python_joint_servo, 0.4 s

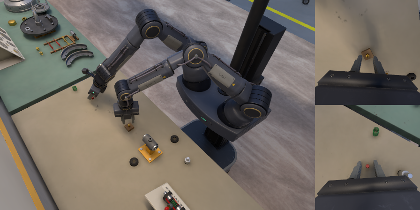R joints -10 50 -38 90 -31 16 61, 587 -407 35, 37 -38 -85, -72 -70 0, 36. L joints 122 -78 129 62 37 68 81, 513 -127 59, 0 0 -100, -90 43 0, 34. Torso joints 527. Base. Camera 751 431 946, -37 -50 -79, -82 57 2
right.servo_j([-0.175, 0.867, -0.663, 1.579, -0.549, 0.271, 1.072])
right.gripper.move(0.036)
left.servo_j([2.123, -1.366, 2.247, 1.075, 0.645, 1.190, 1.422])
left.gripper.move(0.034)
torso.move(0.527)
base.move(0.000, 0.000, 0.000)

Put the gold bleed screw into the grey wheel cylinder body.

right.servo_j([-0.174, 0.867, -0.662, 1.578, -0.548, 0.272, 1.071])
left.servo_j([2.129, -1.379, 2.251, 1.071, 0.649, 1.182, 1.413])
